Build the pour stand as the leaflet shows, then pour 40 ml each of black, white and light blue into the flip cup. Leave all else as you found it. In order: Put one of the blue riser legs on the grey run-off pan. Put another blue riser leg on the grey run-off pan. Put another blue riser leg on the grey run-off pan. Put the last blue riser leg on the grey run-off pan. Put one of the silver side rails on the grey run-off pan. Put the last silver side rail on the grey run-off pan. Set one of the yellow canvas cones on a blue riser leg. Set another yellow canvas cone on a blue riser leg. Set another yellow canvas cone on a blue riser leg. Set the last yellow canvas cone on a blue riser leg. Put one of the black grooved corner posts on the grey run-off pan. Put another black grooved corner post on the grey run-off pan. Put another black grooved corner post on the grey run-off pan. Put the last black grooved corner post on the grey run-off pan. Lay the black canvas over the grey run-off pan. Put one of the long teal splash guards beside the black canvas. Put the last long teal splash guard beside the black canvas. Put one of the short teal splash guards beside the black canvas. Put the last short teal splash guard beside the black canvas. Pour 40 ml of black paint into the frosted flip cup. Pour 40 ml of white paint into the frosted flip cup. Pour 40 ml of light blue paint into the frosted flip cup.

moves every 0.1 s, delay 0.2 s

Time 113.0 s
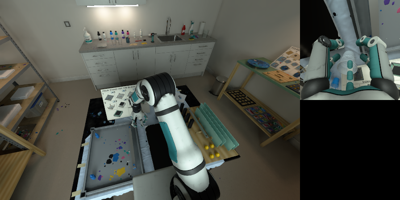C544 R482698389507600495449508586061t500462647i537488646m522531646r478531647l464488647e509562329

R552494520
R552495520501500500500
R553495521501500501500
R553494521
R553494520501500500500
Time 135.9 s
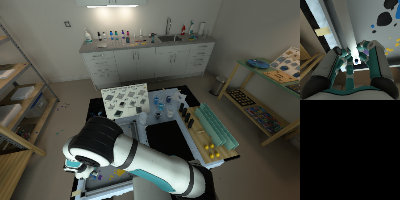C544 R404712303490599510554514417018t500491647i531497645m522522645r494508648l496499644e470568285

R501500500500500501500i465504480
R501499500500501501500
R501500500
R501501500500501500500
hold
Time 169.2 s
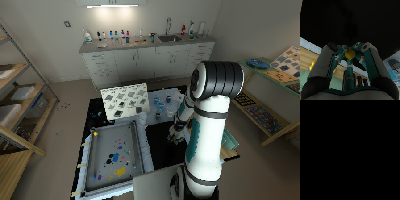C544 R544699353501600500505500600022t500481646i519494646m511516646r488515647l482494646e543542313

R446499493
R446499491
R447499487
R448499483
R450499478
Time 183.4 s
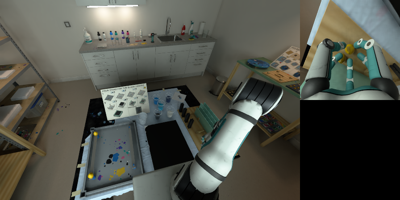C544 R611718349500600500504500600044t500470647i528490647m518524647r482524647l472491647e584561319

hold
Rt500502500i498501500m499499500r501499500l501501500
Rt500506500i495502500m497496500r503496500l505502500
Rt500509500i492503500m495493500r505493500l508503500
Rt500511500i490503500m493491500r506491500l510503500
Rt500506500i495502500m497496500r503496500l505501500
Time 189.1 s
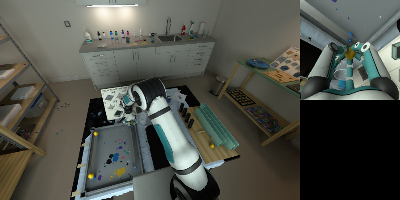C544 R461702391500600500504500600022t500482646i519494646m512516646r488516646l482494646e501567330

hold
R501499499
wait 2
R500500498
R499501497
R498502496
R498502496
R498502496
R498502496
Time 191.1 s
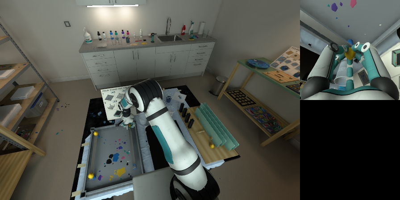C544 R457706386500600500504500600022t500482646i519494646m512516646r488516646l482494646e498569329

R501505499
R501505499
R501505500
R501504500
R501503500
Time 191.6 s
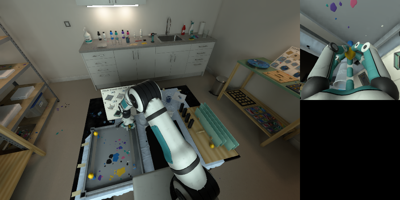C544 R457709386500600500504500600022t500482646i519494646m512516646r488516646l482494646e498571330

hold
R501499500
hold
hold
hold
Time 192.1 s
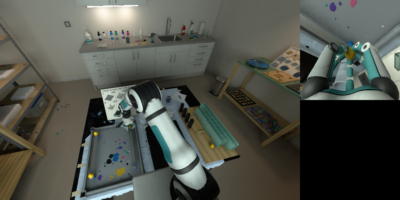C544 R457710386500600500504500600022t500482646i519494646m512516646r488516646l482494646e497571331

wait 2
Rt500512494i484507490m489486490r512488491l516503491
Rt500504498i494503497m496494497r505495497l506501497
Rt500499500i500499500m501500500r500500501l499500500
Rr500501500
Rt500499500i501500500m500501500
R501500499m500501500r500500499l500500499
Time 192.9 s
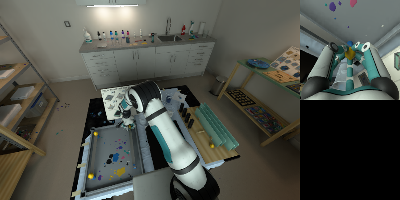C544 R457709386500600500504500600025t500481647i520494647m512516647r487517647l480494647e497571330

Rt500498499i502500499m501502499r499502499l498499499
hold
Rt500497500m501502500
Rr499500500l500500501
R501497499t500496501i502499501m502503501r499501501l498499501
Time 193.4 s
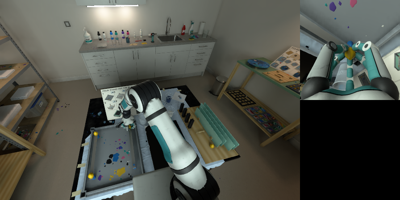C544 R457710386500600500504500600029t500479646i522493646m514518646r486519646l478494646e497571330

R502486499t500491501i505498501m504506501r497504501l495498501
R504473499t500490500i508497500m506508500r495507500l492497500
R520473494500499500500t500490500i510497500m506509500r494509500l490496500
R540483489500497500500t500490500i511497500m506509500r493510500l489496500
R552491486500496500500t500490500i511496500m506509500r493510500l488496500
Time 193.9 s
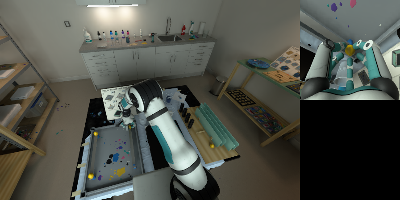C544 R458704386500600500504500600042t500470647i526491646m517524647r483522647l474492647e499568328

R555495486500496500500t500489500i511496500m507509500r493509500l488496500
R556497485500496499500t500489500i512496500m507510500r493509500l489496500
R556498485500496499500t500489500i512496500m507510500r493509500l489496500
R555497485499496500500t500489500i511497500m507509500r493510500l489497500
R555497486499497500500t500493500m504506500
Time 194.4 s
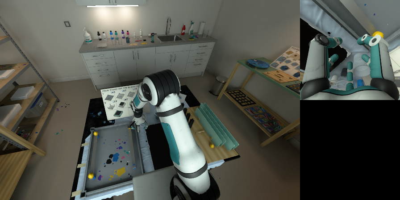C544 R483699380500600501498499600076t500453647i543486646m527537647r473537647l457486647e512556324

R556497486500497499500
R556497485500496499500l498499500
R555497485500496500500
R555498485500496500500
R556498485500496499500
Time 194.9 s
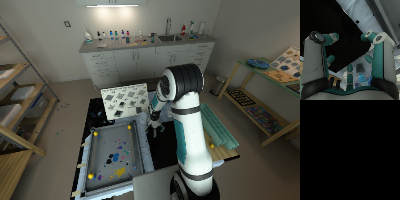C544 R512698372500600500491500600097t500443647i553483646m533546647r466546647l446483647e526549321

R556497486500496499500
R555497486500496499500
R555497486500496499500
R555497485500496499500
R556497486500496499500
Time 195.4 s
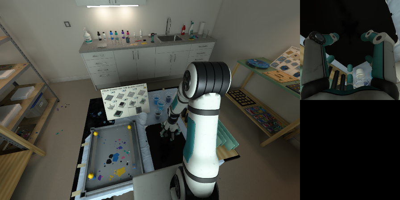C544 R541697365499600500483500599098t500443647i554483646m533546647r466546647l446482647e541545317

R556498485500496499500
R555498485500496499500
R555497485500496499500
R555497486499497499500
R555498486499497499500
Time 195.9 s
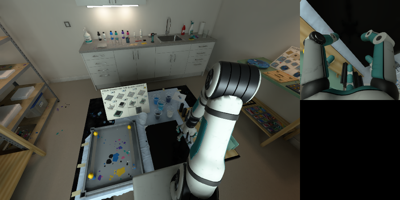C544 R570696358499600501476499597098t500443647i554483646m533546647r466546647l446482647e555543313

R556498486500496499500
R556497486500496499500
R556497486500496499500
R554502486499496499500
R551509487499496499500
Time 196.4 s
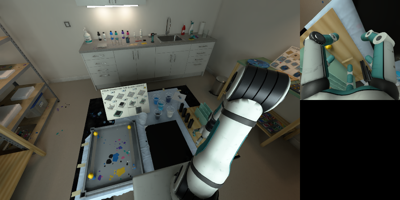C544 R599695350499600501469499595098t500443647i554483646m533546647r466546647l446482647e568545308

R538524491
R524536495500499499500
R510533498
R503522499
R499511499
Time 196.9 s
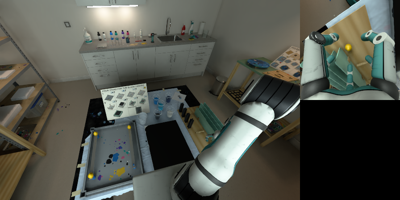C544 R621704345499600500464500593098t500443647i554483646m533546647r466546647l446482647e583554310

R499505500
R499501500
hold
hold
hold
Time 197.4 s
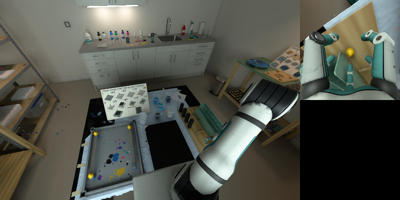C544 R622711345500600500464500593098t500443647i554483646m533546647r466546647l446482647e587558313

hold
R499499500
R498500500
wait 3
R499512499
R499525499
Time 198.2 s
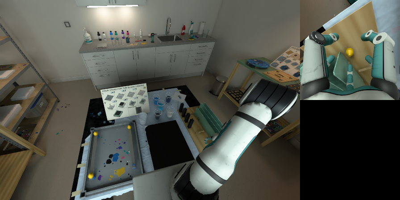C544 R621711345500600500464500593098t500443647i554483646m533546647r466546647l446482647e587558313

R500527499
R500520499
R499511499
hold
hold
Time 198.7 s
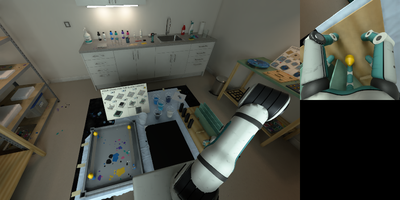C544 R621722345500600500464500593098t500443647i554483646m533546647r466546647l446482647e591565317

Rt500502500i498500500m499498500r501498500l502501500
Rt500505500i495501500m497496500r503496500l505502500
Rt500509500i492503500m495493500r505493500l508503500
Rt500510500i490503500m494491500r506491500l510504500
Rt500501500i498501500m499499500r501499500l502501500
Rt500505499i492502499m495493499r505493499l508503499
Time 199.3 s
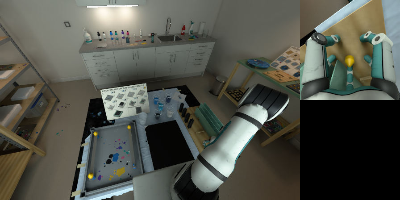C544 R621722345500600500464500593086t500450647i548484647m530541647r470542647l451484647e591566318

Rt500511497i485505496m491487496r510487496l515505496
Rt500517495i478507493m486481493r514481493l523507493
Rt500515496i481506494m488484494r512484494l520506494
Rt500494503i509497504m505507504r495507504l492497504
Rr491512506l485495506
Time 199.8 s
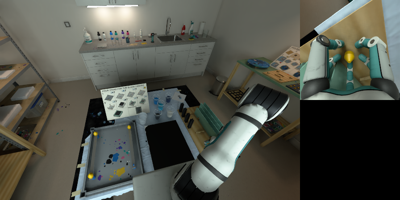C544 R621722345500600500464500593047t500466643i528491642m517524642r482525642l471491642e591566318

hold
Rm504505501
hold
Rt500502500i498501500m499498500r501499500l502501500
Rt500506500i495502500m496495500r504495500l506502500
Rt500509500i491503500m494492500r506493500l509503500
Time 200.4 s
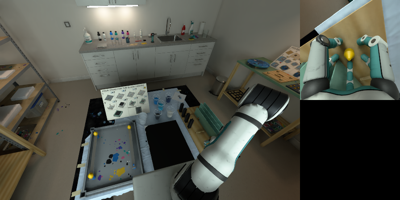C544 R621722345500600500464500593068t500457647i540487647m524534647r475534647l460487647e591566318

Rt500510500i489503500m494491500r507491500l511503500
Rt500505500i495502500m497496500r503496500l505502500
Rt500505500i495502500m497496500r503496500l505502500
Rt500504499i495502498m497495498r503495498l506502498
Rt500509497i487504495m492489495r508489495l513504495
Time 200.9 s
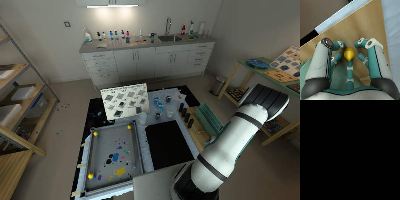C544 R621722345500600500464500593047t500468647i530490647m518525647r482526647l470490647e591566318

Rt500510496i487504494m492489494r508488494l513504494
Rt500511495i485505493m491487493r509487493l515505493
Rt500509496i487504494m492489494r508489494l513505494
Rl513505493
Ri488504494
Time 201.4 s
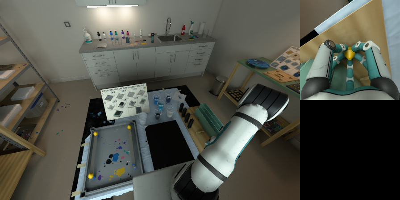C544 R621722345500600500464500593025t500478644i519494643m512516643r489516643l481493643e591566318

Rm492490493
hold
Ri488505493
Rm493490493
R499497499
R499485499
R495473499
